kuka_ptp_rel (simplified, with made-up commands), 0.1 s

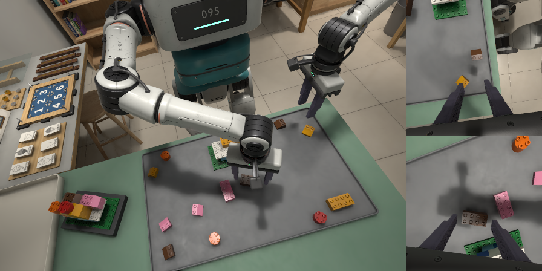R joints 95 5 -109 72 -79 74 91, 501 6 831, 0 0 -100, -44 -90 0, 79. L joints 108 64 -111 131 93 -81 -24, 339 247 882, 0 0 -100, -100 -1 0, 47. Torso joints 321. Base. Camera 718 -96 1470, -54 -1 -84, 21 97 -15

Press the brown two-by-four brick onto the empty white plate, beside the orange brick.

; hold
